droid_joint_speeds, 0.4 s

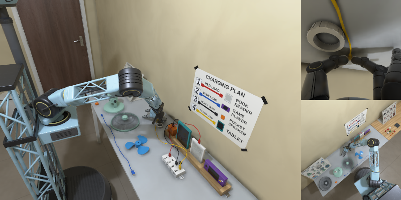R joints 38 66 46 104 -47 14 -105, 785 73 15, 29 44 -85, -69 71 14, 6, tips 0 -19 158, 30 119 161, 0 11 160, -30 121 161. Torso joints 499. Base. Camera 206 -1011 940, 36 78 -52, 91 -41 2

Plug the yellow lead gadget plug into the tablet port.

[0.04, -0.07, 0.08, 0.03, 0.04, 0.07, 0.00, 1.00, 0.000, 0.009, -0.005, 0.000, -0.021, 0.015, 0.000, -0.012, -0.005, 0.000, -0.006, 0.004, 0.000, 0.000, 0.000, 0.000]
